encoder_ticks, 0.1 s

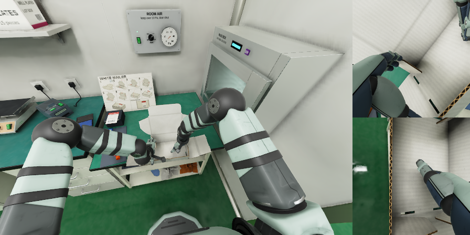R joints 116 -4 17 94 11 -17 -34, 457 -111 835, -40 -35 -85, 64 55 -53, 22, tips 47 87 63, 22 118 85, 5 126 89, -15 122 82. L joints 105 12 45 110 42 39 -5, 489 61 850, 6 -1 -100, -99 12 -6, 81, tips 12 31 88, 18 -111 89, 3 -110 91, -10 -111 88. Torso joints 757. Base. Camera 131 -14 1492, 69 -12 -71, -17 -99 0
3367,2002,2237,3122,2176,1850,1661,22,47,87,63,22,118,85,5,126,89,-15,122,82,3245,2180,2557,3301,2528,2495,1992,81,12,31,88,18,-111,89,3,-110,91,-10,-111,88,757,0,0,2048

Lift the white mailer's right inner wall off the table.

3408,2042,2232,3189,2148,1912,1639,22,46,87,63,22,120,81,7,127,86,-15,122,83,3236,2177,2553,3295,2529,2497,1994,81,14,30,90,15,-104,93,4,-111,91,-10,-111,87,756,0,0,2048
